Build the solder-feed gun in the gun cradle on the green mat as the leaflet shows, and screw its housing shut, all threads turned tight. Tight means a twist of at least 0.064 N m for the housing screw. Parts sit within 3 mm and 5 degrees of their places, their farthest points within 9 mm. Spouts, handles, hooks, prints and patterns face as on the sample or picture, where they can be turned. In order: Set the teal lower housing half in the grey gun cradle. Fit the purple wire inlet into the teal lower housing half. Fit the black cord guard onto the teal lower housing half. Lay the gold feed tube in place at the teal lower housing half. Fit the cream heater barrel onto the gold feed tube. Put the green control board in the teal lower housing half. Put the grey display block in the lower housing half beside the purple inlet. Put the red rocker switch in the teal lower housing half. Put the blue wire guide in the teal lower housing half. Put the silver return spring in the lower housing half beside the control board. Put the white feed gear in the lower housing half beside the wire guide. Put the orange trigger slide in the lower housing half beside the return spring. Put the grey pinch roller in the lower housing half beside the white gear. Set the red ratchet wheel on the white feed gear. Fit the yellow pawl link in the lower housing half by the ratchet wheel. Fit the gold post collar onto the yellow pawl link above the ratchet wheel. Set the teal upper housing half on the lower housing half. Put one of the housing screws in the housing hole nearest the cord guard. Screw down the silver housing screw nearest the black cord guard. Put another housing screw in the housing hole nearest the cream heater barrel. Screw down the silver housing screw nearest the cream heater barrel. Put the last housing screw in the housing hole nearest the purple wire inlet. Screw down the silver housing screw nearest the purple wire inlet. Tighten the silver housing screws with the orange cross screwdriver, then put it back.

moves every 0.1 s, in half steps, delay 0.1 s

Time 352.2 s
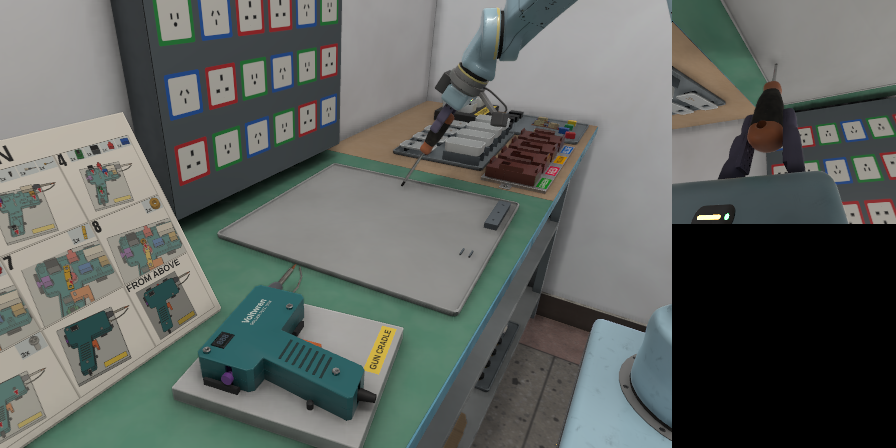C527 R544565476460589523450500413029e593477401

R527524484488500482500
R530530481487500480500
R530534481487500478500
R530538481485500477500
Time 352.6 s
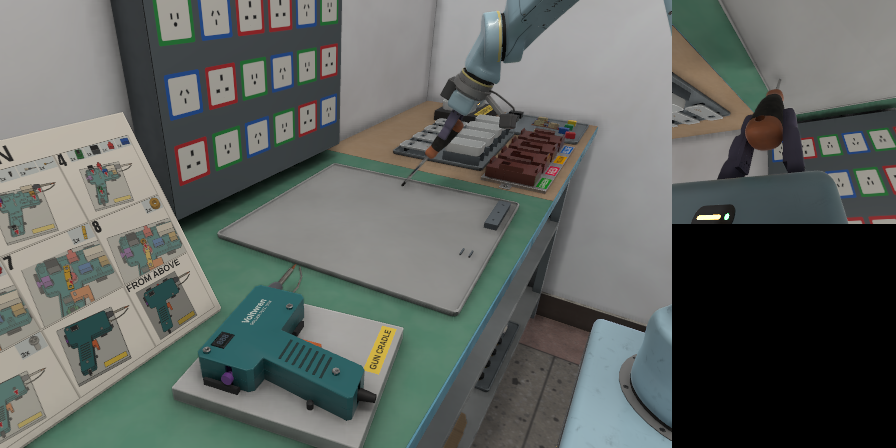C527 R549569473469593518450500413029e590478400

R530540481485500477500
R527542484485500477500
R524544486486500476500
R523546485486500476500
